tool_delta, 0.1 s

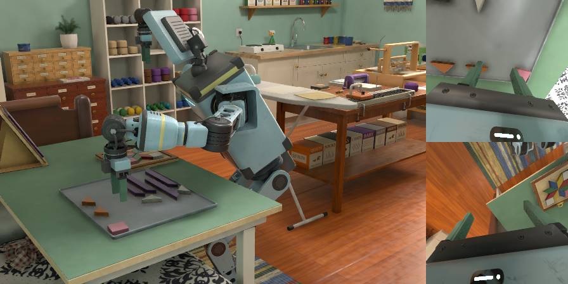R -328 259 2296, 0 100 0, 29 0 -96, 110. L -292 552 1331, 1 100 1, 50 0 -86, 62. Base. Camera 1455, 0 28 96, 100 1 0

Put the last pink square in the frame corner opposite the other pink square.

R500500500 L476551512499499501500 B500500500
